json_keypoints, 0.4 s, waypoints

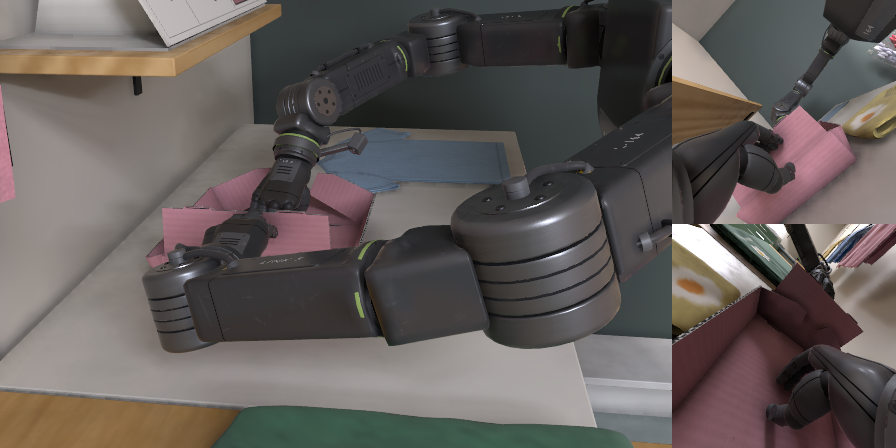R 525 -23 16, 2 6 -100, 21 98 6, 26, tips 12 20 104, 18 59 105, 4 59 105, -11 59 102, -23 60 92. L 515 174 69, -1 -69 -73, 1 73 -69, 37, tips 16 -39 100, 17 -89 104, 3 -89 105, -11 -90 102, -23 -88 86. Base. Camera 326 925 429, 13 -92 -37, -99 -14 -1
{"right": {"points": [523.3, -29.9, 136.2, 520.5, -45.1, 15.0, 530.3, -0.2, 17.9], "thumb": [12.5, 20.0, 104.5], "index": [18.1, 58.6, 105.3], "middle": [3.7, 58.6, 105.2], "ring": [-10.6, 58.8, 102.5], "little": [-22.9, 60.5, 92.1]}, "left": {"points": [515.9, 256.5, 156.6, 515.3, 194.9, 49.7, 515.0, 153.2, 89.2], "thumb": [16.3, -39.2, 100.4], "index": [17.2, -89.3, 104.1], "middle": [3.4, -89.2, 105.2], "ring": [-10.5, -90.4, 101.9], "little": [-23.3, -87.9, 85.7]}, "base": [0.0, 0.0, 0.000]}

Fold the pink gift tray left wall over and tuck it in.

{"right": {"points": [523.3, -31.4, 128.9, 519.7, -48.7, 7.3, 530.8, 2.2, 11.0], "thumb": [11.7, 13.6, 105.5], "ring": [-10.5, 58.9, 102.4], "little": [-22.9, 60.6, 92.1]}, "left": {"points": [516.5, 231.6, 148.2, 515.9, 166.8, 43.1, 515.6, 125.8, 84.6], "thumb": [16.3, -39.3, 100.4], "index": [17.2, -89.6, 104.1], "middle": [3.3, -89.9, 105.1], "little": [-23.3, -88.1, 85.7]}}
